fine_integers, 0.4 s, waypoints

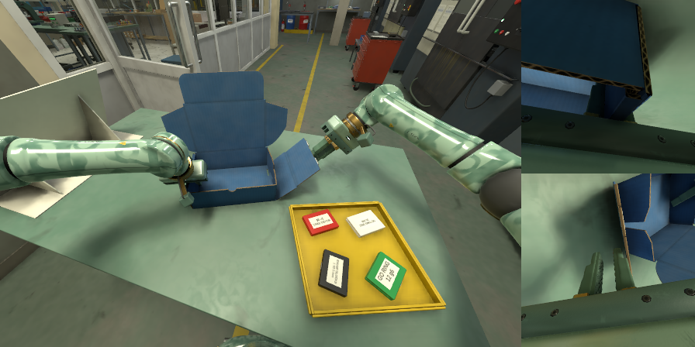R 588 -162 92, -9 66 -75, -8 74 67, 16. L 545 205 25, 44 5 -90, -12 99 -1, 9. Base. Head 0 46. Camera 182 0 440, 69 0 -72, 0 -100 0
58767,-16183,9152,1718,-28821,-10976,1600,54482,20501,2493,-1649,26810,307,949,0,0,0,-7,8033

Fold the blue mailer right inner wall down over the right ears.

58546,-14843,10093,1692,-28981,-10811,2479,54543,20510,2147,-1653,26706,303,799,3,7,5,14,8029
